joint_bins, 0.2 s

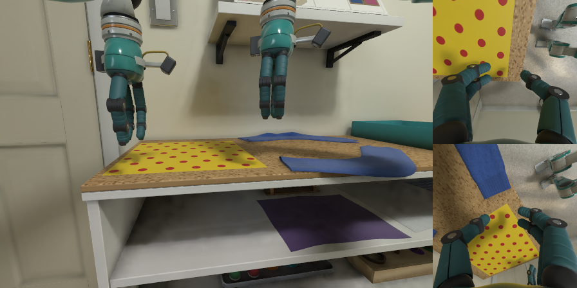R joints 116 65 -62 97 100 -103 -90, 527 -175 890, -4 0 -100, -87 49 4, 48, tips 0 -35 145, 12 30 146, -12 30 146. L joints 120 53 -71 93 99 -96 69, 532 87 851, -4 1 -100, -100 -2 4, 51, tips 0 36 145, 12 -32 147, -12 -32 147. Torso joints 320. Base. Camera 180 -14 897, 97 -14 -19, -15 -99 0

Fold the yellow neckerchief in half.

126 121 126 126 125 131 106 102 128 128 128 128 128 128 128 128 128 127 127 128 126 128 128 127 99 128 129 128 128 127 128 128 127 128 128 128 128 128
